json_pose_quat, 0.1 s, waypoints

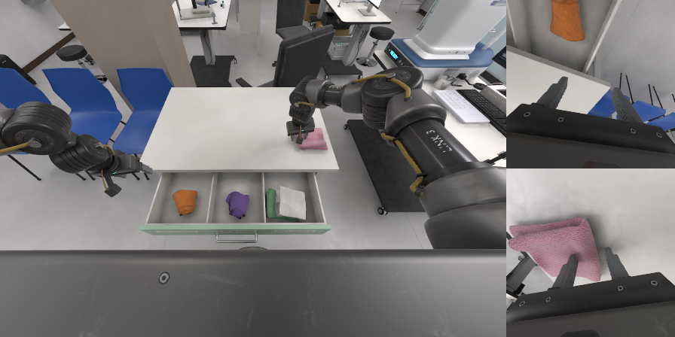R 678 -221 827, 25 -20 -95, -4 98 -21, 49. L 425 411 921, 32 5 -95, -17 98 0, 80. Base. Camera 119 0 1432, 53 0 -85, 0 -100 0
{"right": {"position": [0.678, -0.221, 0.827], "rotation": [0.122, -0.032, 0.987, -0.103], "gripper": 0.049}, "left": {"position": [0.425, 0.411, 0.921], "rotation": [0.163, -0.087, 0.983, 0.012], "gripper": 0.080}, "base": [0.000, 0.000, 0.000]}

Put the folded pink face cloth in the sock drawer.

{"right": {"position": [0.678, -0.221, 0.821]}, "left": {"position": [0.425, 0.412, 0.921], "rotation": [0.164, -0.089, 0.982, 0.017]}}
